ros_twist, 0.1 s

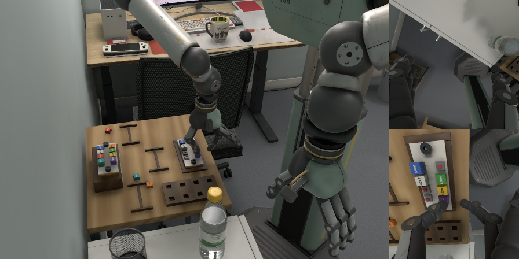R 312 -144 872, 2 -1 -100, -89 46 -2, 21, tips 0 -20 145, 23 100 131, 0 18 147, -23 102 129. L 484 309 1095, 0 0 -100, 0 -100 0, 126, tips 0 76 145, 23 -74 147, 0 -74 147, -23 -74 147. Camera 935 525 1629, -53 -60 -60, -76 65 1

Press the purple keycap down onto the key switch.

right_twist: {linear: {x: 0.000, y: 0.000, z: 0.000}, angular: {x: 0.00, y: 0.00, z: 0.00}}
right_gripper: {position: 0.016}
right_thumb: {thumb_x: 0.000, thumb_y: 0.000, thumb_z: 0.000}
right_index: {index_x: 0.000, index_y: 0.000, index_z: 0.000}
right_middle: {middle_x: 0.000, middle_y: 0.000, middle_z: 0.000}
right_ring: {ring_x: 0.000, ring_y: 0.000, ring_z: 0.000}
left_twist: {linear: {x: 0.000, y: 0.000, z: 0.000}, angular: {x: 0.00, y: 0.00, z: 0.00}}
left_gripper: {position: 0.126}
left_thumb: {thumb_x: 0.000, thumb_y: 0.000, thumb_z: 0.000}
left_index: {index_x: 0.000, index_y: 0.000, index_z: 0.000}
left_middle: {middle_x: 0.000, middle_y: 0.000, middle_z: 0.000}
left_ring: {ring_x: 0.000, ring_y: 0.000, ring_z: 0.000}
